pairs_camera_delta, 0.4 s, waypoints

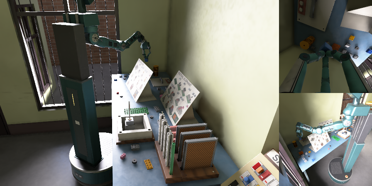R 70 -383 2007, 10 84 54, -99 5 10, 2, tips 0 -10 152, 9 5 152, -7 4 152. Base. Camera 1565, -1 -90 -44

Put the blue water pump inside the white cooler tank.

position x=+96 y=+64 z=-104 rotation rx=+0.0 ry=+20.6 rz=+10.1 grip=-1 thumb thumb_x=+0 thumb_y=+13 thumb_z=-7 index index_x=-16 index_y=-12 index_z=-12 middle middle_x=+16 middle_y=-11 middle_z=-12
